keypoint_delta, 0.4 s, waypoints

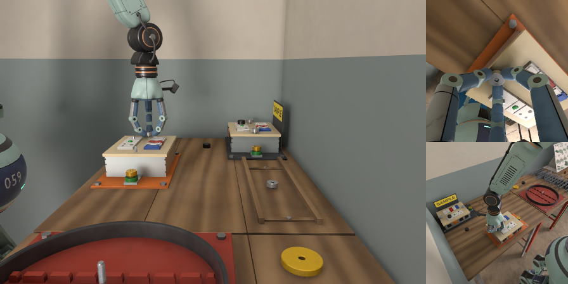R -180 190 893, 0 100 0, 17 0 -99, 18, tips 0 -17 146, 14 8 146, -15 10 146. Base. Camera 271, 0 24 97, 100 0 0

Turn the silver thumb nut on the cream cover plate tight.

R499500500520500481480500518t500519490i474487482m524483483 B500500500
